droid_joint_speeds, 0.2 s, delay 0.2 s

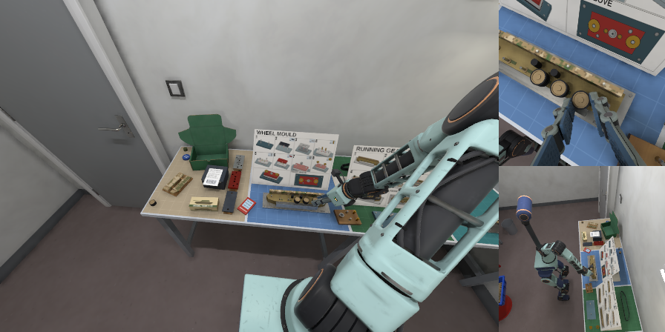R joints 42 39 11 122 53 22 -127, 457 -136 75, 32 29 -90, 67 -74 0, 27. Torso joints 409. Base. Head 6 46. Camera 0 143 747, 69 7 -72, 10 -100 0

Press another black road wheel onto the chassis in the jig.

[0.03, 0.10, 0.04, -0.03, 0.03, -0.07, -0.06, 1.00, 0.000, 0.000, 0.000, 0.00, 0.00, 0.00]
